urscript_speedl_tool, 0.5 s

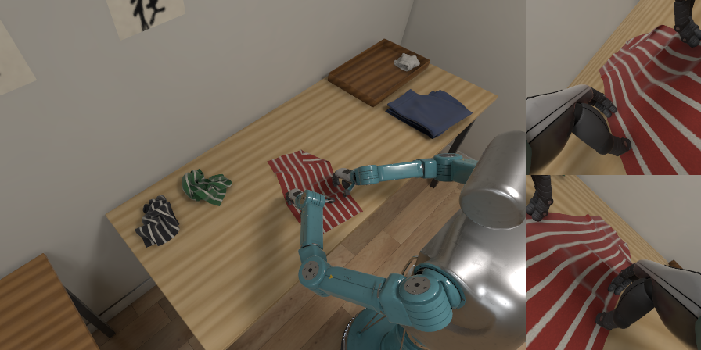R 298 1208 899, 0 100 0, -46 0 89, 45, tips 15 13 124, 21 71 125, 4 75 124. L 114 1208 802, 0 100 0, 46 1 -89, 56, tips 15 -11 124, 21 -82 125, 4 -83 125. Base. Camera 1223, -1 78 63, 100 2 0

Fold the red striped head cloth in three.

speedl(in_tool([0.000, 0.000, 0.000, 0.00, 0.00, 0.00]), a=5) # right
rq_move(187) # right
set_thumb([-0.001, -0.008, 0.001]) # right
set_index([0.001, -0.008, 0.001]) # right
set_middle([0.000, -0.015, 0.001]) # right
speedl(in_tool([0.000, 0.000, 0.000, 0.00, 0.00, 0.00]), a=5) # left
rq_move(189) # left
set_thumb([0.002, -0.041, -0.004]) # left
set_index([0.000, 0.028, -0.004]) # left
set_middle([0.001, 0.019, -0.003]) # left
set_base([0.000, 0.000, 0.000])
